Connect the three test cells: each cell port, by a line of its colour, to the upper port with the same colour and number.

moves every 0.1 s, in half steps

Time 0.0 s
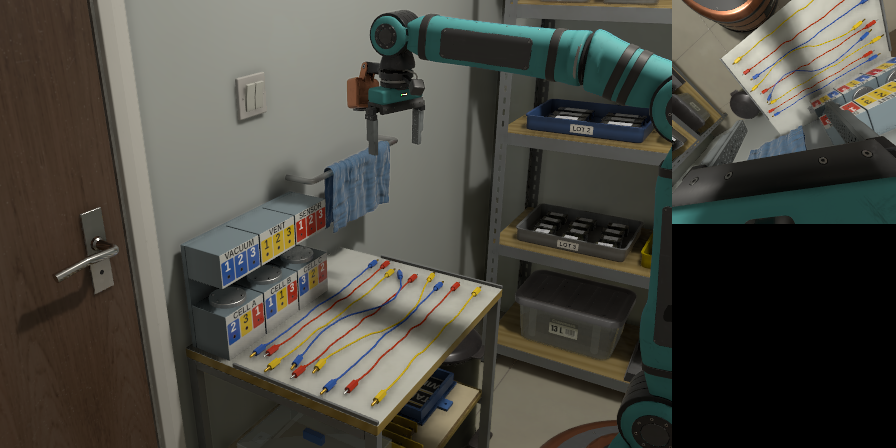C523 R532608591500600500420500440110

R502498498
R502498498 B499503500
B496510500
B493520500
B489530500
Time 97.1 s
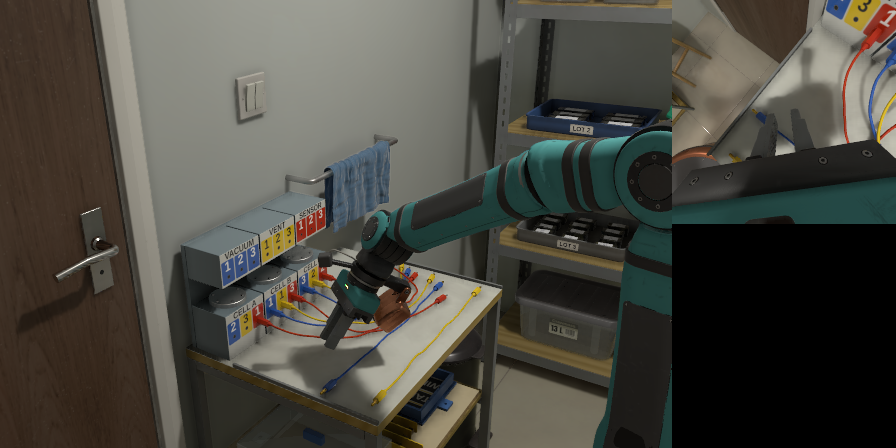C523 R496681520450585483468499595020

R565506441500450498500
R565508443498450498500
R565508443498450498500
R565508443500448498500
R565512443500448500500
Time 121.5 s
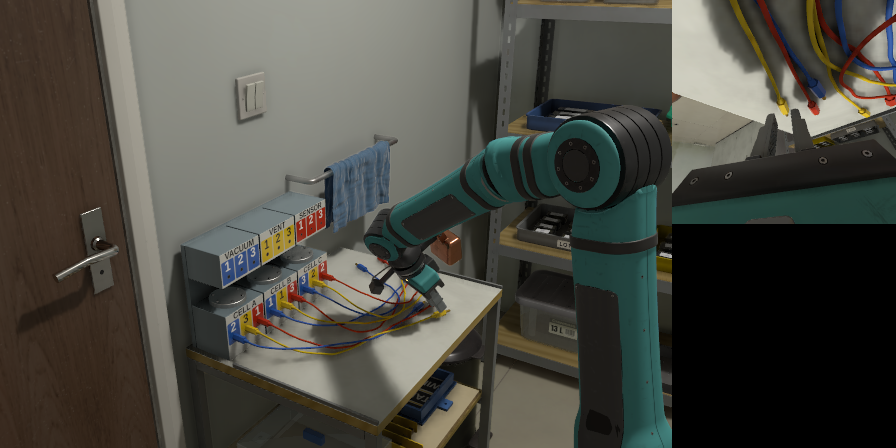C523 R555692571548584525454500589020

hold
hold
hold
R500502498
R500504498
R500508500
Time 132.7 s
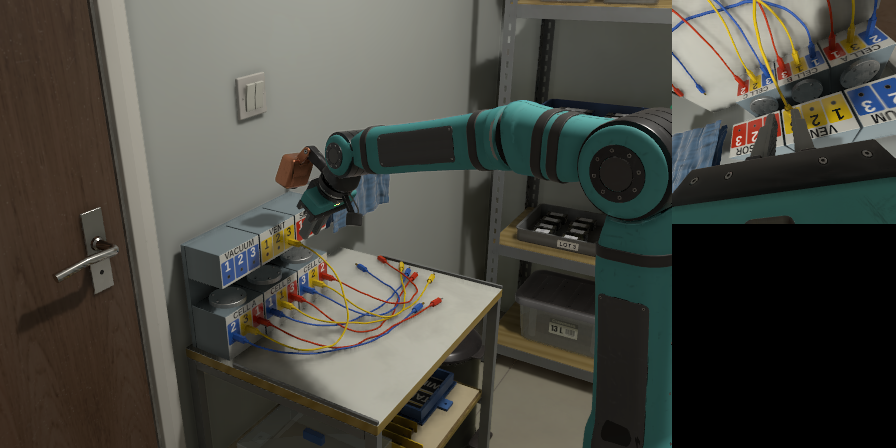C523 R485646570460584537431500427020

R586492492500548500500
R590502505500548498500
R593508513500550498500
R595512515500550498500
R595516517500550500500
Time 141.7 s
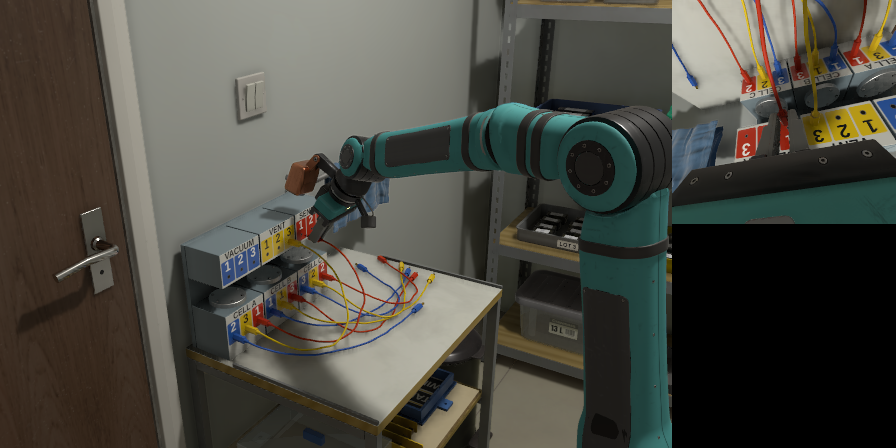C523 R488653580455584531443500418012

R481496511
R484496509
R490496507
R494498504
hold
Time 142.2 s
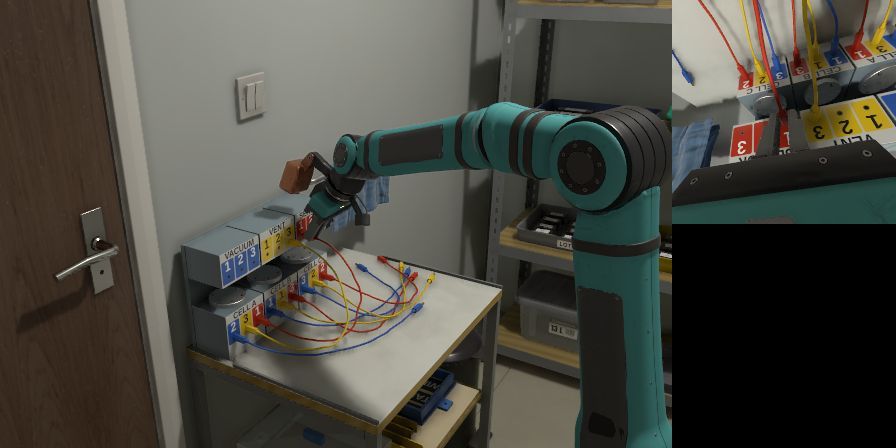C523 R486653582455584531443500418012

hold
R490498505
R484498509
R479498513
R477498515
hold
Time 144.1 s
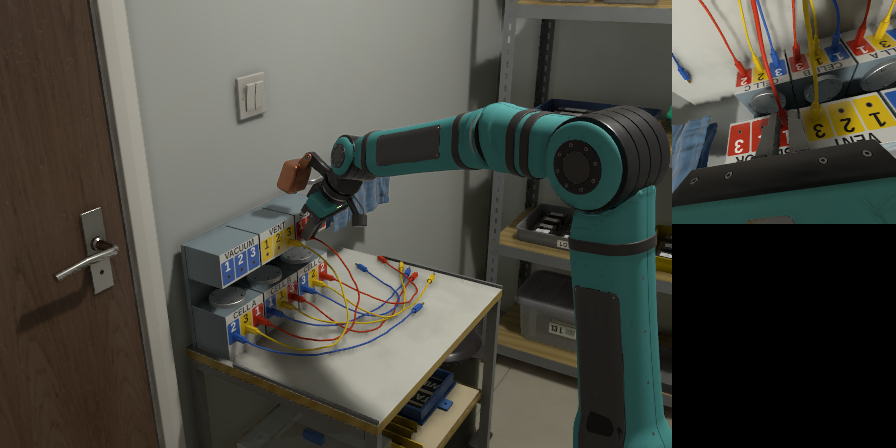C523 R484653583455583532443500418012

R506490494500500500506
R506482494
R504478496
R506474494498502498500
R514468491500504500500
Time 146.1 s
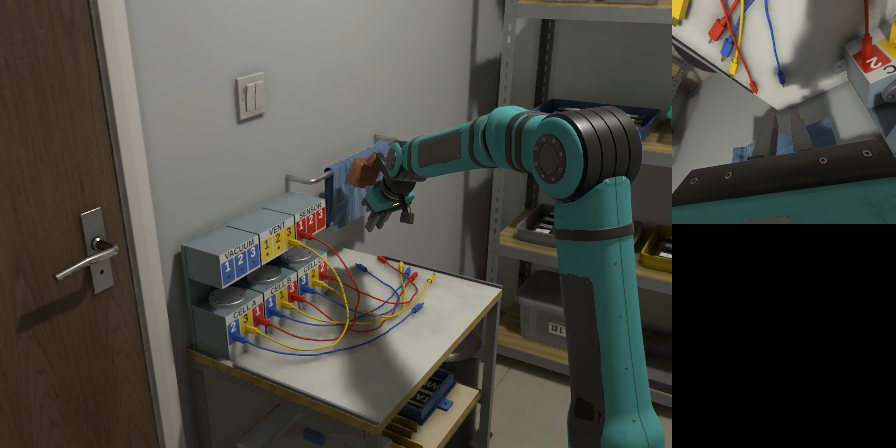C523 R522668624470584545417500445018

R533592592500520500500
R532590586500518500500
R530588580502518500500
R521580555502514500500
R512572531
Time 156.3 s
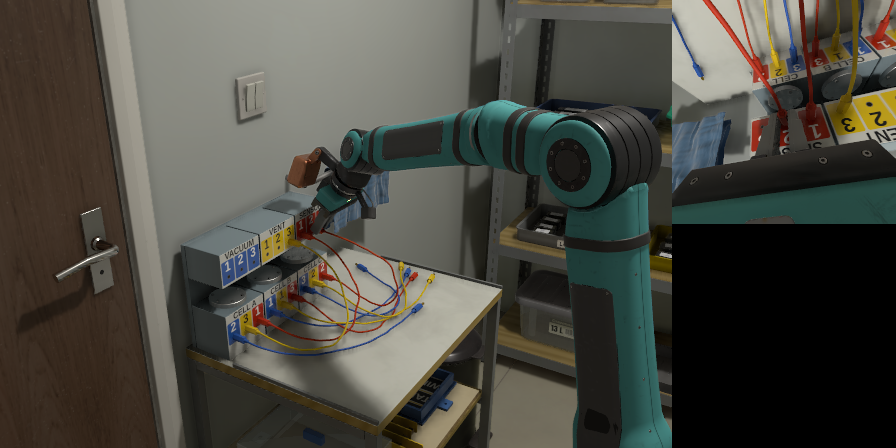C523 R489653591455584531442500418012

hold
hold
hold
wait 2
R490500505
R498500500
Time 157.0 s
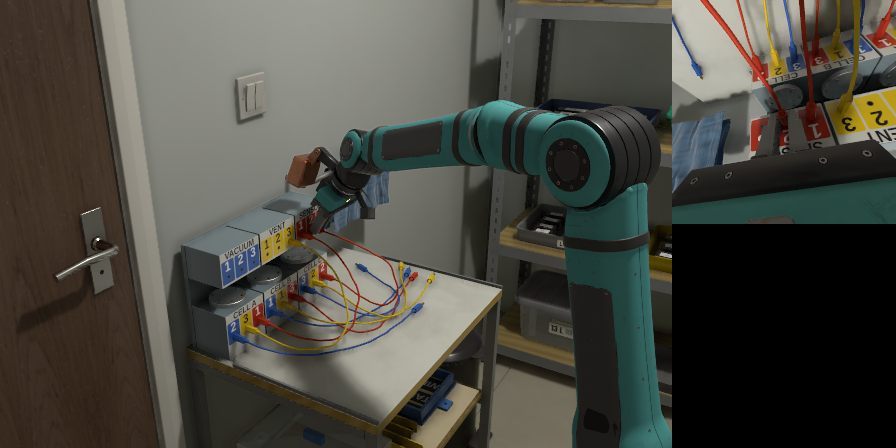C523 R489653591455583532442500418012

R502500498506500506500
R504500496
R504500494
hold
hold
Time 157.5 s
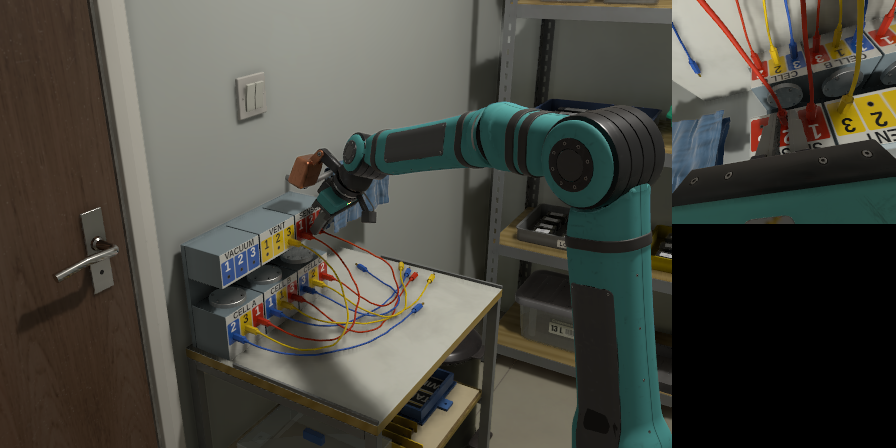C523 R489653591452581534442500418012

R504494494498500500510
R504490494498502500505
R504482496
R504476496500504500500
R512470493500510498500
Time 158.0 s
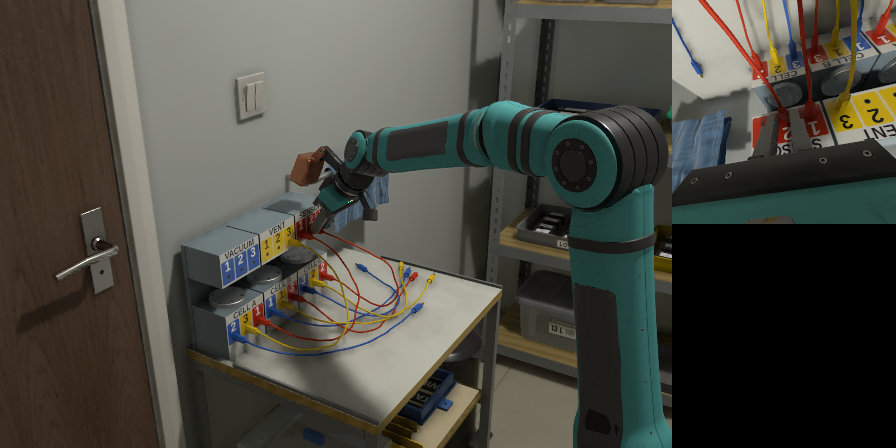C523 R490652591453581534442500419017

R523466487500516498500
R539466478500528500500
R556468471500538500500
R570474465500546500500
R578484468500550498500
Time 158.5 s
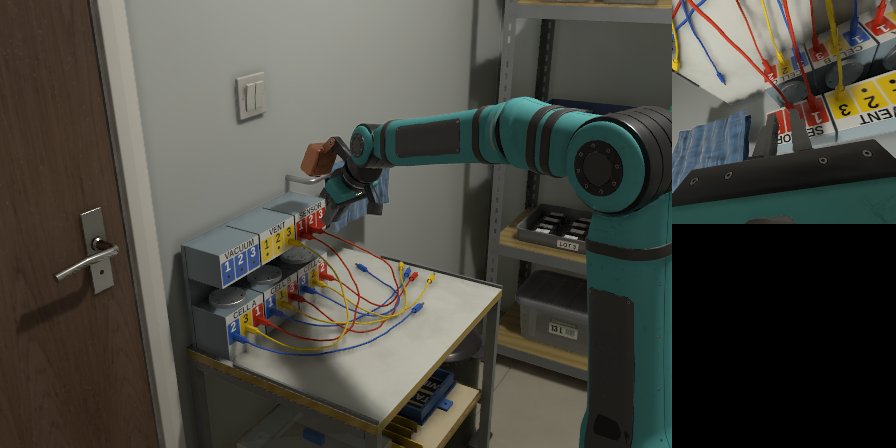C523 R496646587459582541429500430017

R584498472498552498500
R585508476498552498500
R587516478498552498500
R587522480500552498500
R583530482500552498500
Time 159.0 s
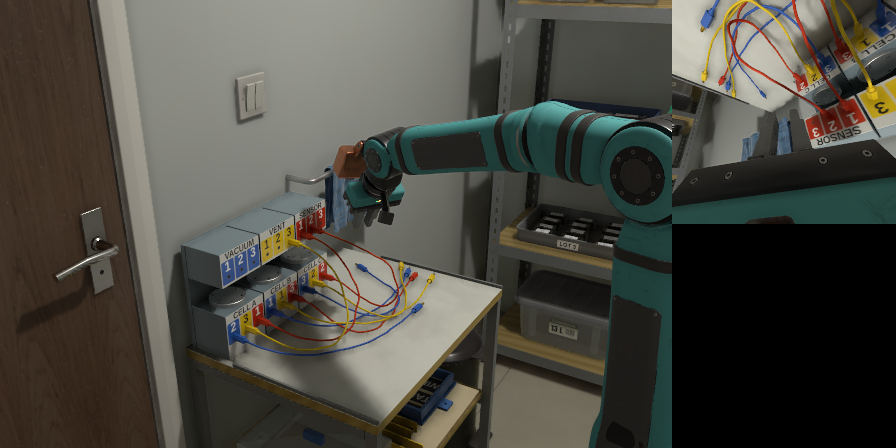C523 R515647582479583552407500463017

R577538486500552500500
R569548487498552500500
R563556489498552500500
R557564491498552498500
R550570493500552498500
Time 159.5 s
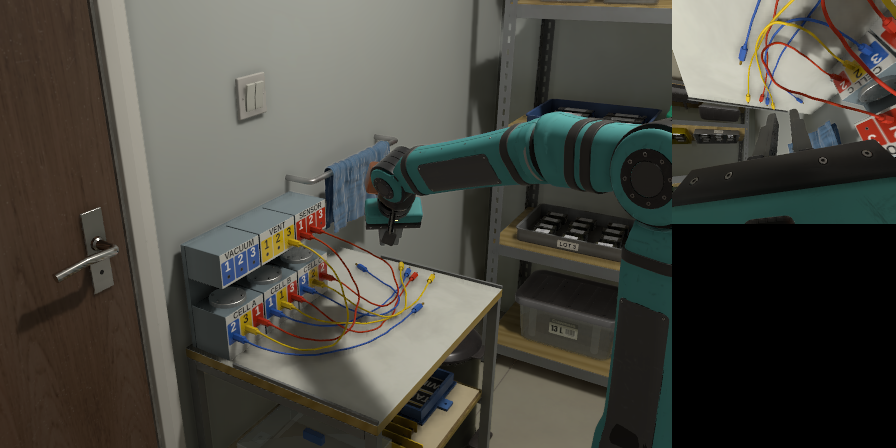C523 R528656580497583556400499495017

R546574496500552498500
R544578496500550500500
R542580496498550500500
R542578494498552500500
R540580494498552500500
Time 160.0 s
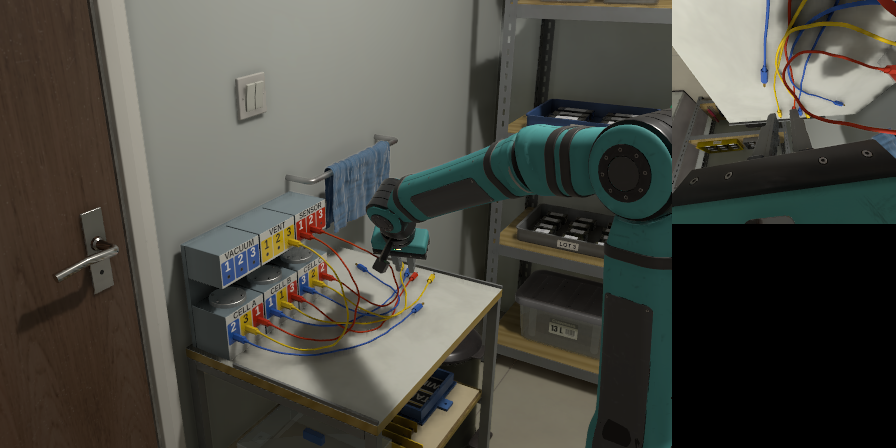C523 R537672579517583553405500531017

R538580494498550500500
R530580494500540500500
R520576495500530498500
R510558497500518498500
R504536498
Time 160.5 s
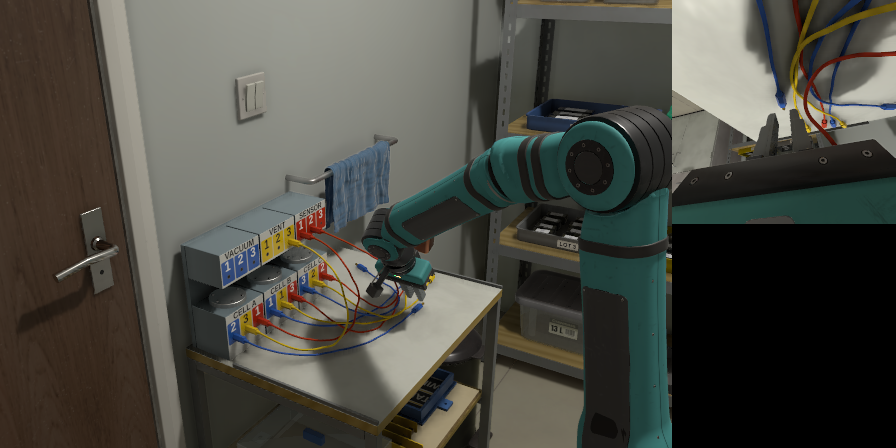C523 R543690578532584545419500558017

hold
R500506498
R500500498
hold
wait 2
R500500498
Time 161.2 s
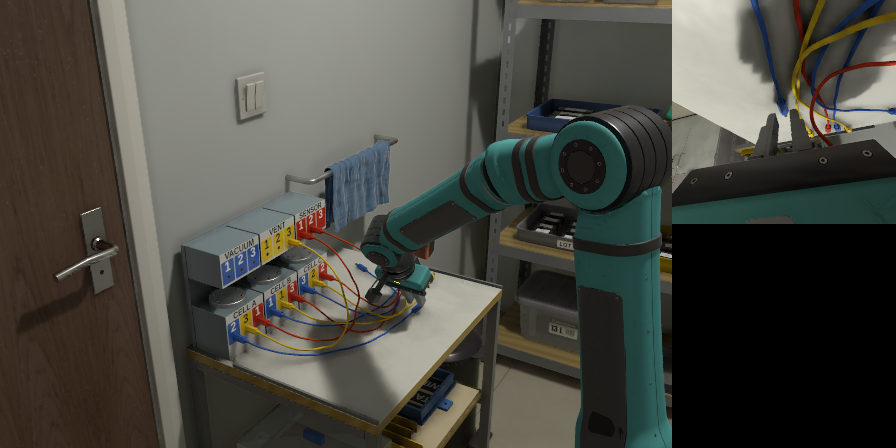C523 R544692578533584544419500559017

R500502496500500502500
R500508496
R500510498
R500512498
R500512498
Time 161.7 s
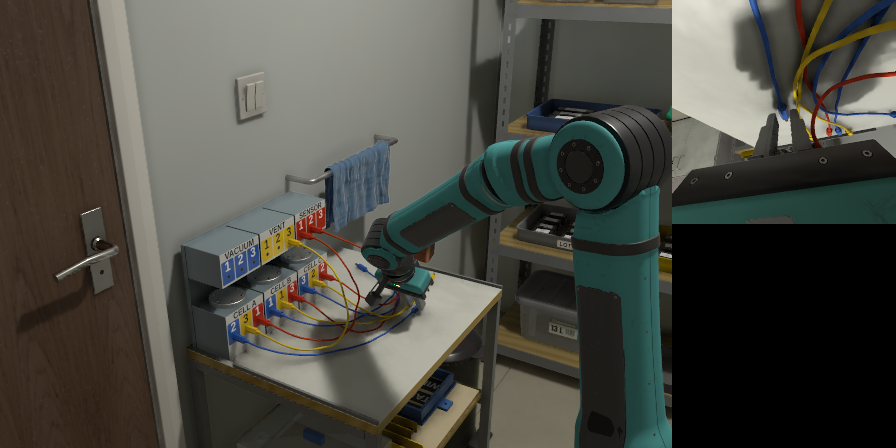C523 R543694578532584544419500559017

R500512498
R500512498
hold
hold
hold
hold
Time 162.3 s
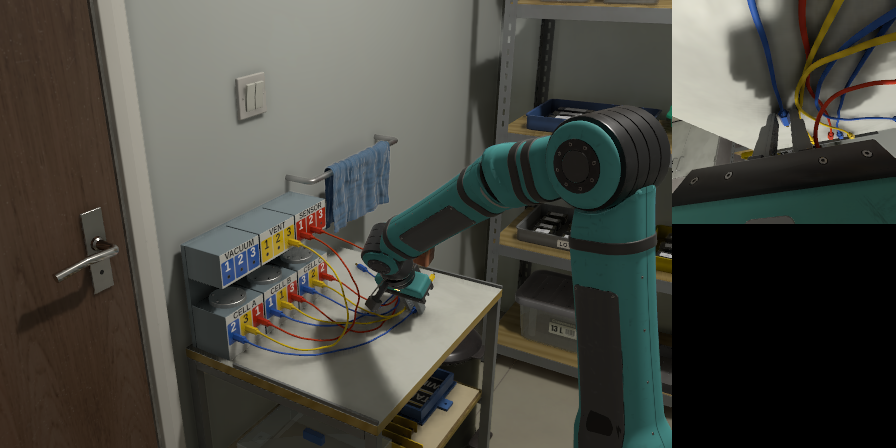C523 R543697578532584544419500559017

R502498500500500500483
hold
hold
hold
R500490498500498500500
R500474498500492500500
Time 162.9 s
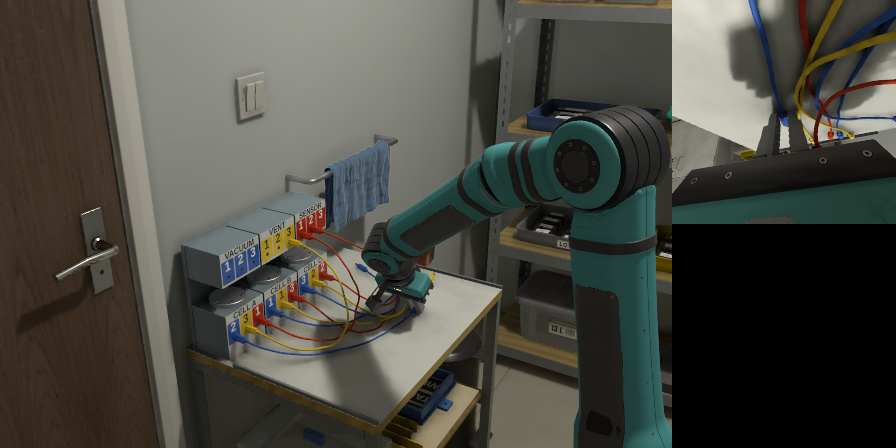C523 R543696578532584544419500559012

R498454500500484500500
R496432500500476500500
R486416493500468500500
R471408482500460500500
R455406470502454500500
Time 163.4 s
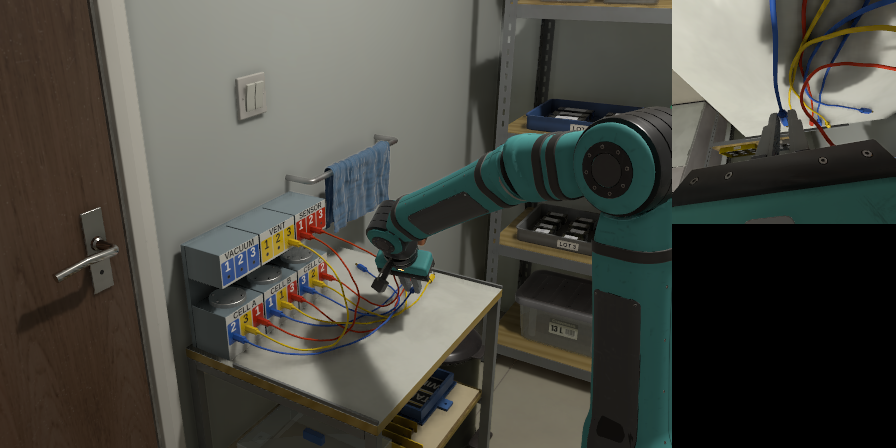C523 R541682577523584549409500541012

R440414457502452500500
R430420450500450502500
R425424446500450502500
R423424446500450502500
R423426444500450502500
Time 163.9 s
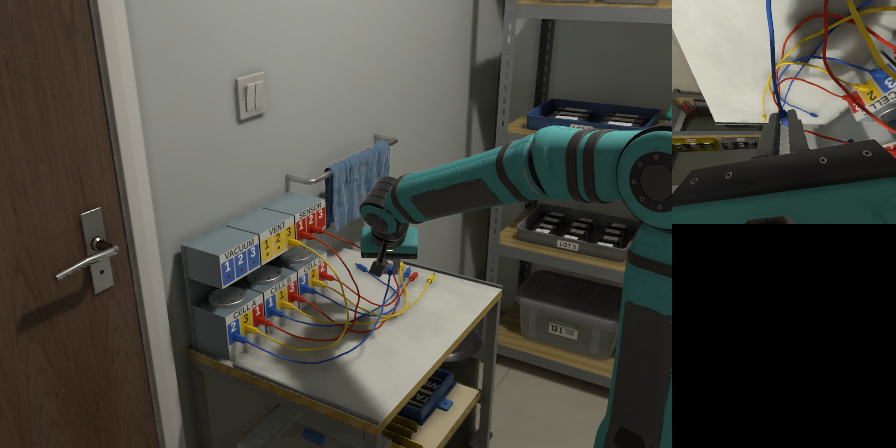C523 R528667568506584554401500511012

R423428444500450502500
R421434442500450500500
R419440440500450500500
R415448438500448500500
R413458434498448502500
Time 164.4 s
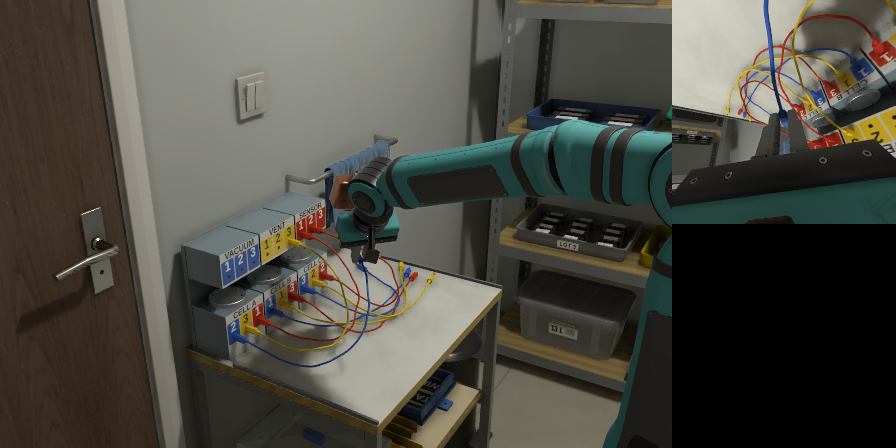C523 R511654556488584553403501476012

R411468431498448502500
R409478429498450502500
R408486427500450502500
R406492425500450502500
R404496423500448502500
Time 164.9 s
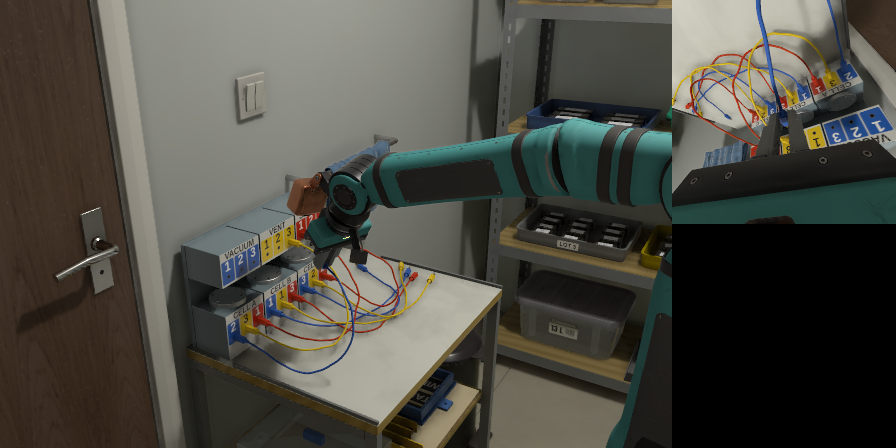C523 R491650540468584544420501440012

R401500431498450502500
R399506445498450502500
R403512469498458502500
R414516498498466500500
R435514515500478500500
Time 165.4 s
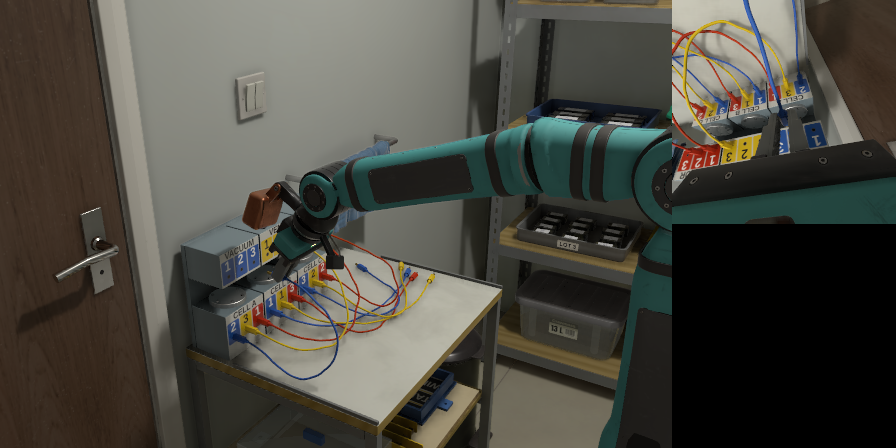C523 R472652533456584532441500419012

R459512518
R479506511
R492500506500498502500
hold
hold
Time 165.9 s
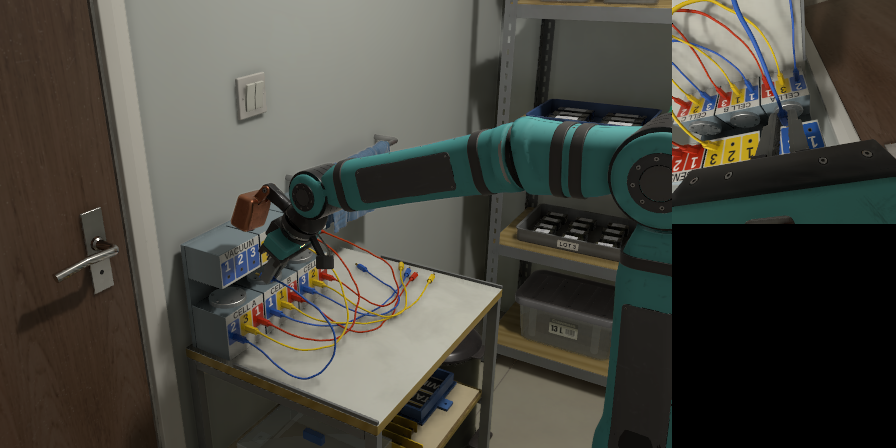C523 R467653535455584531444500417012

hold
hold
R488498507
R475498517
R467498522
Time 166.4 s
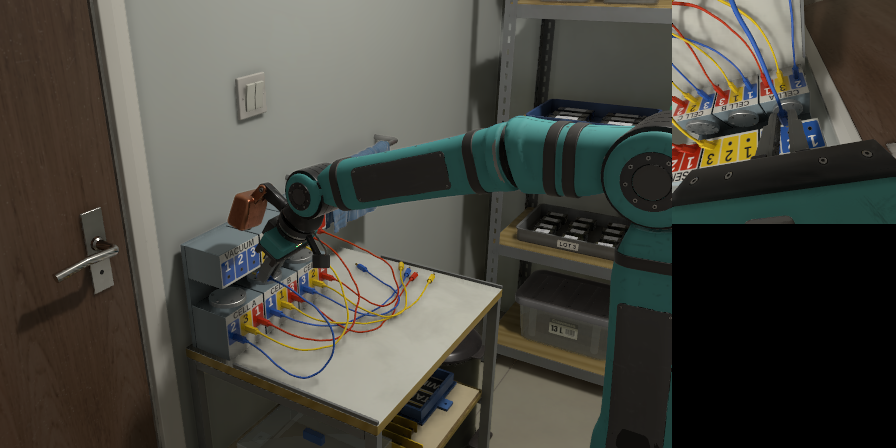C523 R465653537455584530444500417012

R469498522
R475496519
R479498515
R481498513
R483496511
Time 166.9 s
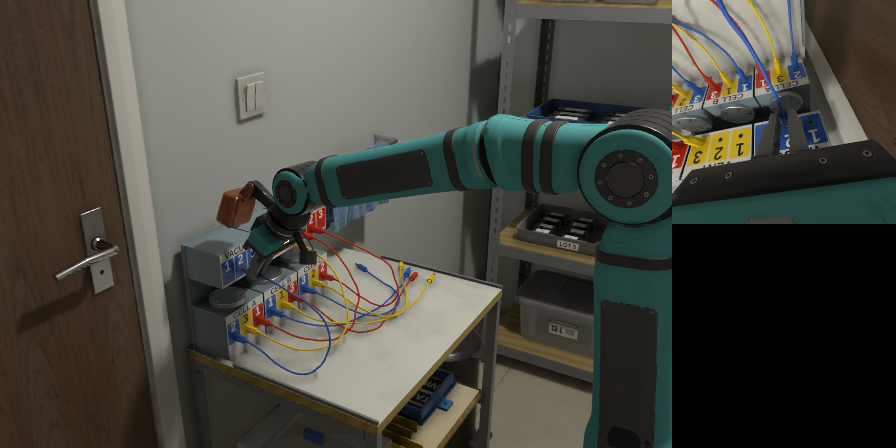C523 R460653540455584530444500417012

hold
hold
hold
hold
R490498507
R481498513
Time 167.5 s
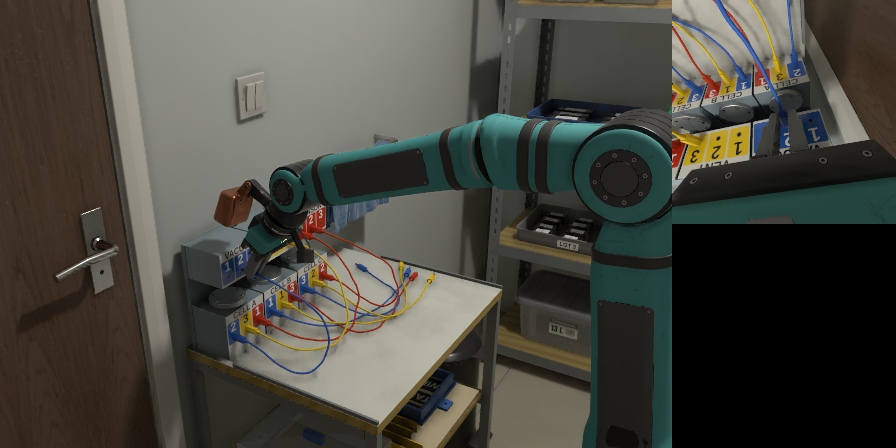C523 R459653541455584530444500417012

R475498517
R477498517
hold
R481500513
hold
hold
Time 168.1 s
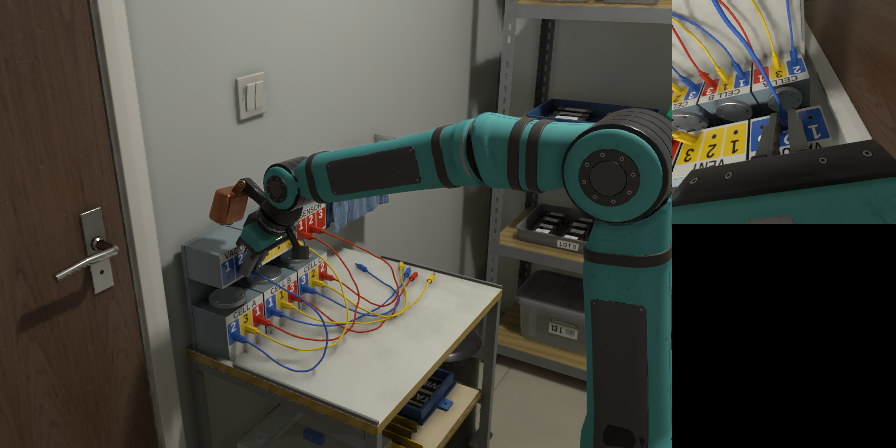C523 R457653542457585529445500417012

hold
R494500506
R500500500
R504500498
R506498496
R506498496
R506498496
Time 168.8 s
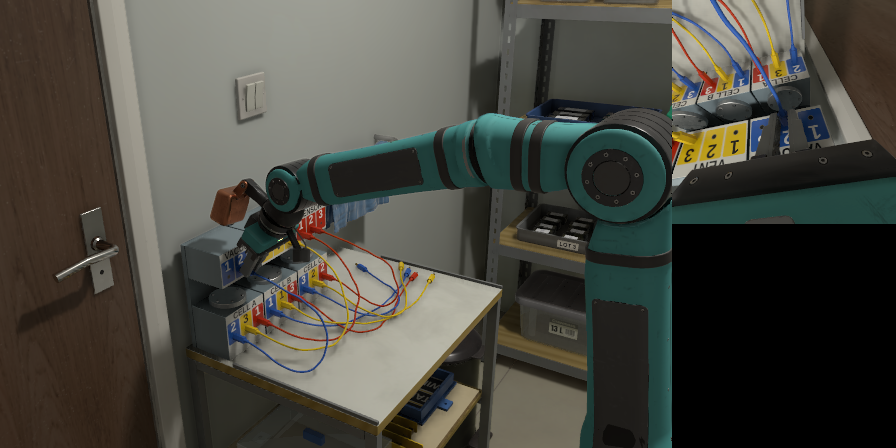C523 R457653542455584530445500417012

hold
hold
R506494496500502500510
R506488496500502500508
R508482494
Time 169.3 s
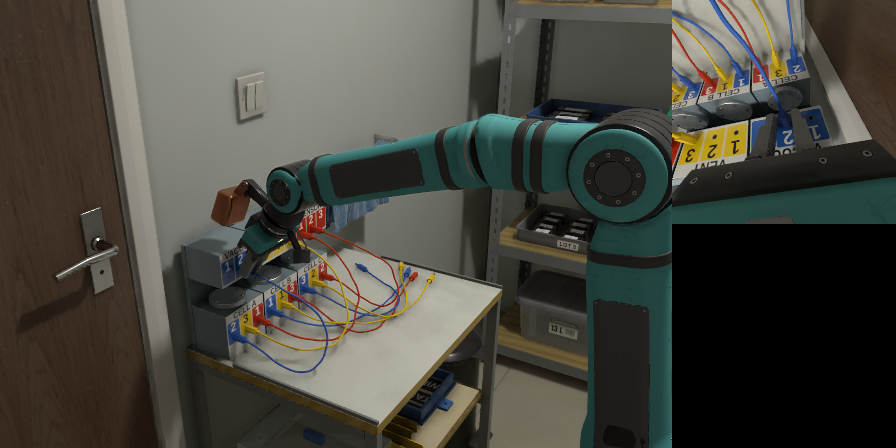C523 R457653542455584531444500417020

R508476496
R512472493500504500500
R523466487500506500500
R543464478500512500500
R565464475500518500500
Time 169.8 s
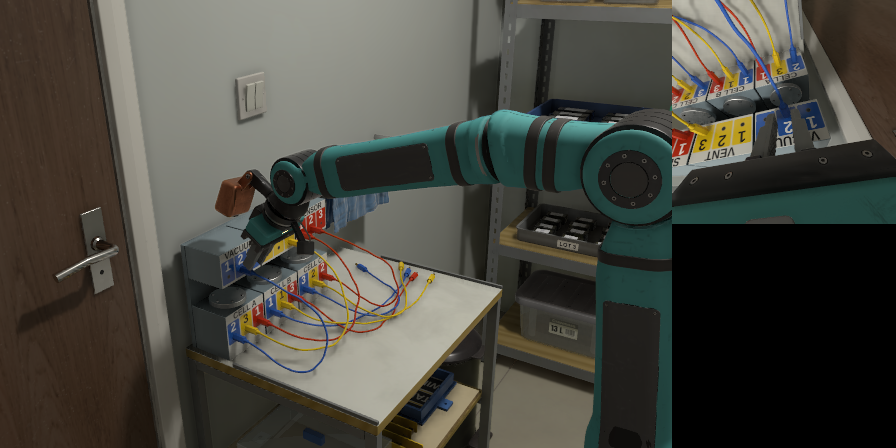C523 R461648540456584532441500419020

R588472502500524500500
R602484539500530500500
R608500576500532498500
R607508594500532498500
R607510604500532498500
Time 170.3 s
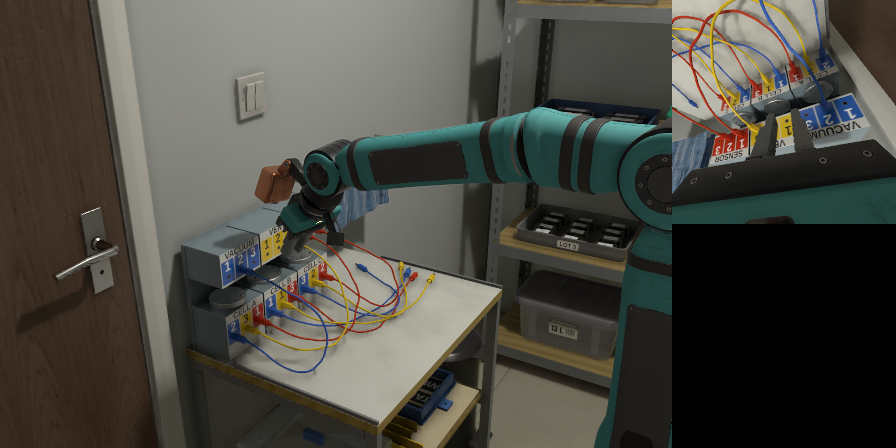C523 R480645548463584540427500432020

R605512607500532500500
R605514607500532500500
R605516607500532500500
R603518609502532498500
R601524609502532498500
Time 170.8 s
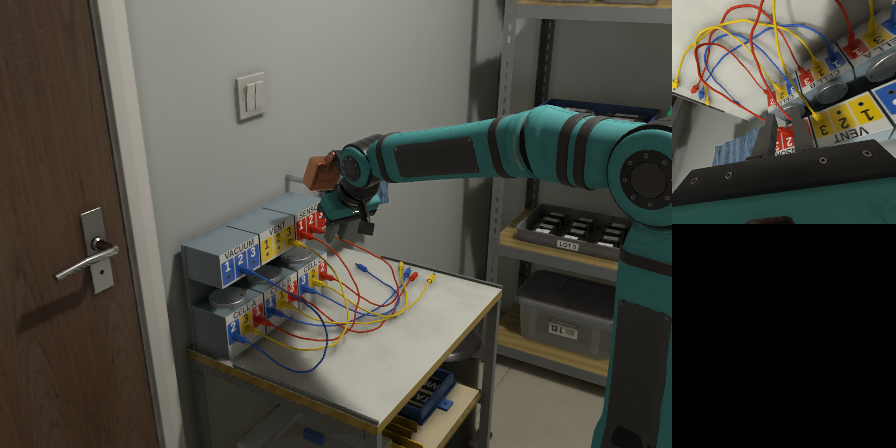C523 R499648568471584546415499448020

R596534611502532498500
R592544611500532500500
R587554609500532500500
R583562608500532498500
R577568606502532498500
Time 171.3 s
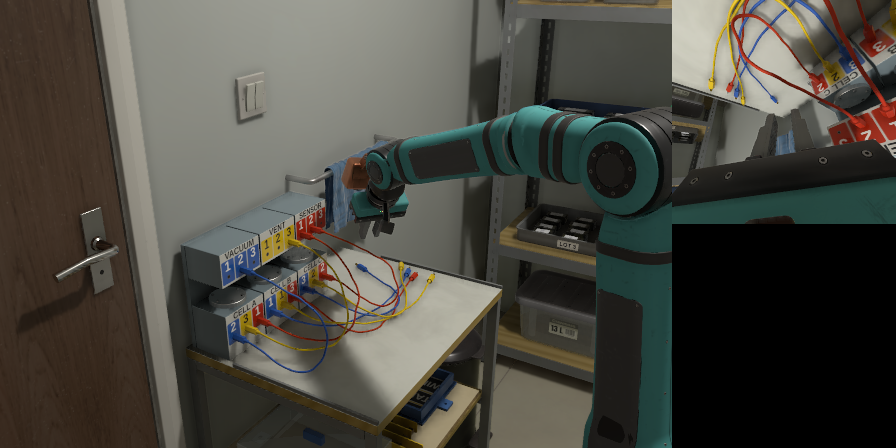C523 R519658592483584551405499470020

R577570606502532498500
R575572606502532498500
R575572606502532500500
R575574604502532500500
R575574604502532500500
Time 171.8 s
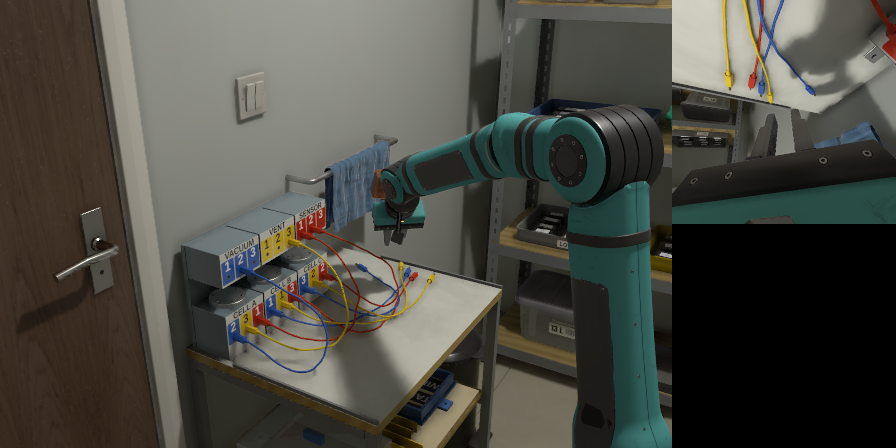C523 R534672614495584554400499492020

R573572602500530498500
R565572593500528498500
R549572569500522498500
R528570539502516500500
R513552517
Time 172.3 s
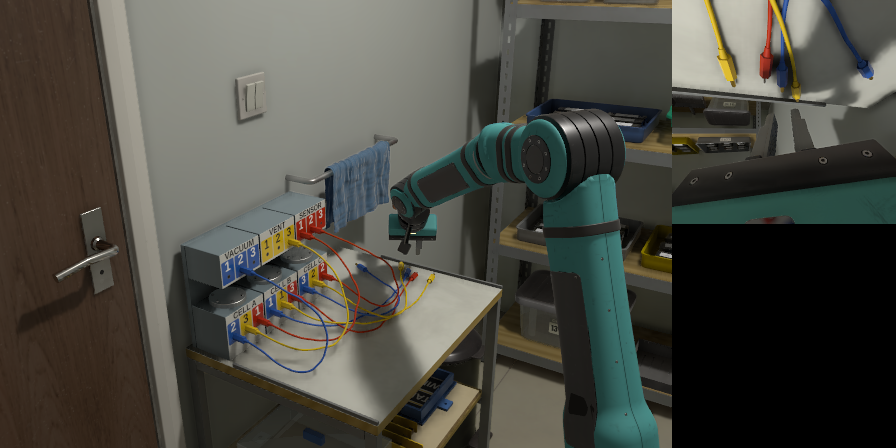C523 R546688631505584554401500510020

R504534504
R502516500
hold
hold
hold
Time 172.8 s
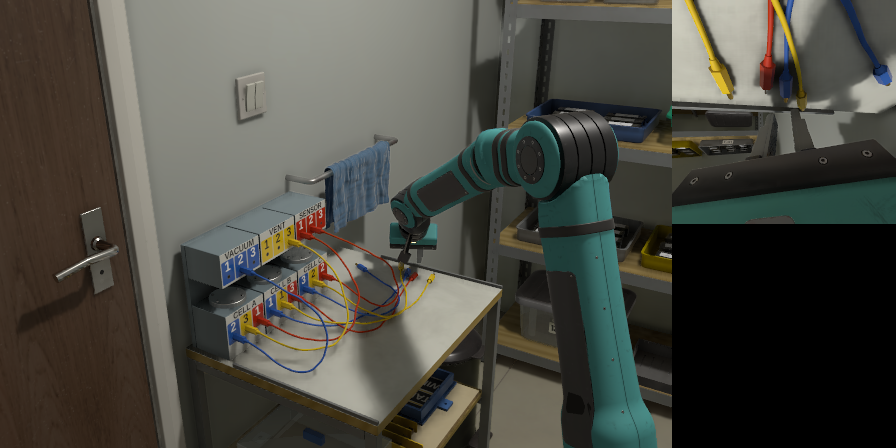C523 R547692632506584554401500512020

hold
R498500498
R496502496
R496506496
R498508496
R500506498
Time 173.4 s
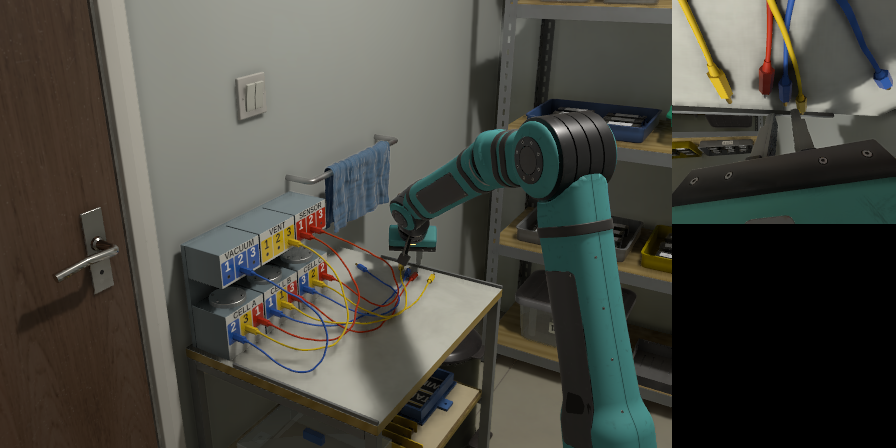C523 R546694631506584554401500512020

R500504498
R494500500
R488498499
R484498501
R484496499
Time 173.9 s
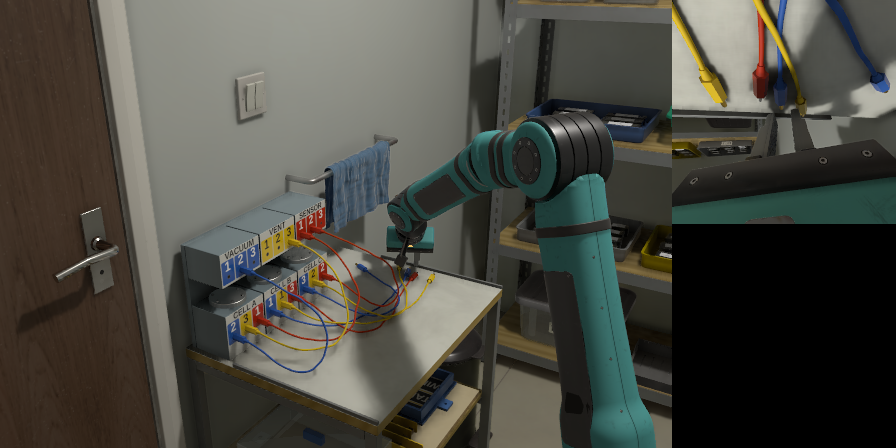C523 R545695632506584554401500512020

R490490499
R494482498
R488478495500498498500
R478478493500496498500
R464484492500494500500
